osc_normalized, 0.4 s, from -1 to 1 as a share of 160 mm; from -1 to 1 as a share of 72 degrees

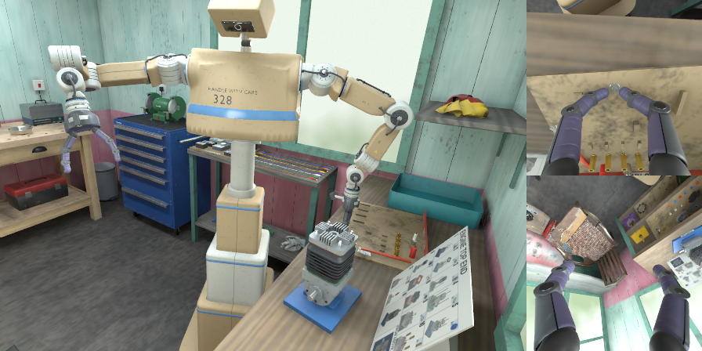R 404 -371 1212, 30 33 -89, -35 91 22, 120, tips 0 -68 146, 0 68 147. L 27 452 877, 0 0 -100, -93 36 0, 14, tips 0 15 146, 0 -16 147. Base. Camera 1174 189 1519, -93 -8 -36, -11 99 6

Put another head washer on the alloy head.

[0.000, -0.002, -0.001, 0.000, 0.000, 0.000, -0.90, 0.000, 0.000, 0.000, 0.000, 0.000, 0.000, -0.003, -0.001, -0.054, -0.001, 0.001, -0.006, 0.78, 0.000, 0.000, 0.000, 0.000, 0.000, 0.000, 0.000, 0.000, 0.000]
